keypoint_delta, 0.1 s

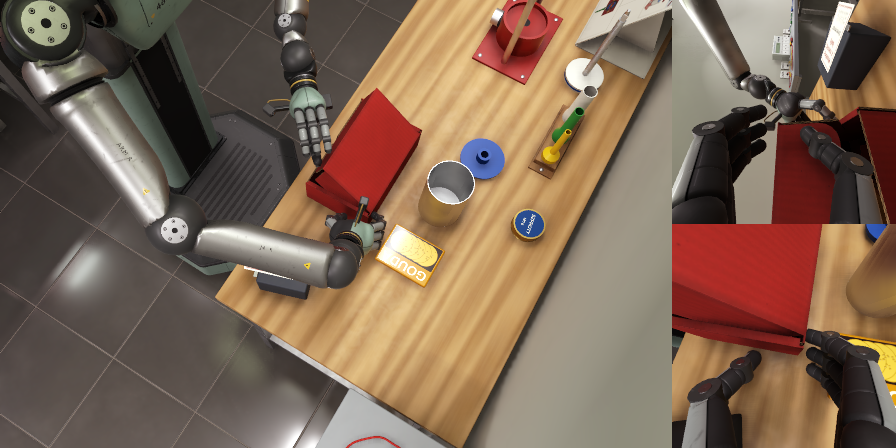R 62 1321 459, 17 79 59, 96 0 -28, 52, tips 0 -36 145, 23 30 146, 0 34 146, -23 33 146. L -29 1208 573, 19 1 -98, 0 100 1, 38, tips 0 28 145, 23 -28 147, 0 -28 147, -23 -28 146. Base. Camera 2142, 1 95 33, 100 -1 0

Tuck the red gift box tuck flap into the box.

R500500501494500502503500500t500500500i500495499m500500500r500500500 L512481493483543512511538496t500504501i500500500m500500500r500500500 B500500500
